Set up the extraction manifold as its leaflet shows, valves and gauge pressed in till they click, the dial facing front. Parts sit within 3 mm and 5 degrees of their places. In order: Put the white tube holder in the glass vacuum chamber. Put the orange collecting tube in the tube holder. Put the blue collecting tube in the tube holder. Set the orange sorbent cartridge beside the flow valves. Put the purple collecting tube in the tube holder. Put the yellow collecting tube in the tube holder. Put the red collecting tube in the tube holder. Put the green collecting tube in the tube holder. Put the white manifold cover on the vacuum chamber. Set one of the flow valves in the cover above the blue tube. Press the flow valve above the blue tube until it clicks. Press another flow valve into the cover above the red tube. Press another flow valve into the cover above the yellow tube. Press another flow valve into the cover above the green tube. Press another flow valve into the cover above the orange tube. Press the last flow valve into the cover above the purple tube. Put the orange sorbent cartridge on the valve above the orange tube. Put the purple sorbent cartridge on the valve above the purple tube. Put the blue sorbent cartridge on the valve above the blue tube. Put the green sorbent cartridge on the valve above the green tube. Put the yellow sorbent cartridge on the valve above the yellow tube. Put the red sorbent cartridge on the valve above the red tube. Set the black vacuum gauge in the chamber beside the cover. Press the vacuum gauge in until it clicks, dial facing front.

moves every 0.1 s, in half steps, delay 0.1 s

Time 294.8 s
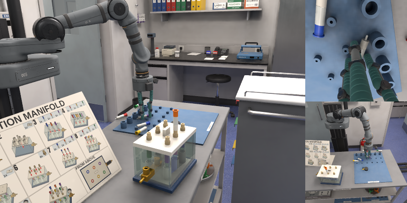C518 R490617560503600501400503501032e463491547

hold
R500500500500500500468
hold
hold
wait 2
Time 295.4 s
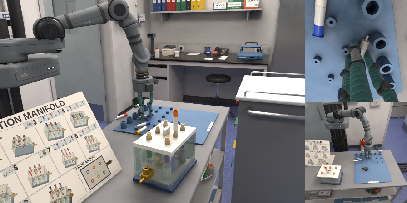C518 R490617560503600501400503501032e463491547

hold
hold
hold
hold
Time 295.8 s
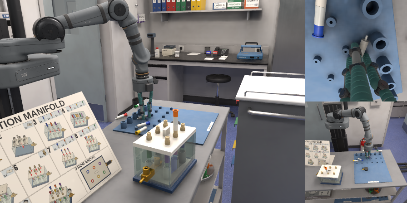C518 R490617560503600501400503501024e463491547

hold
hold
hold
R500470498
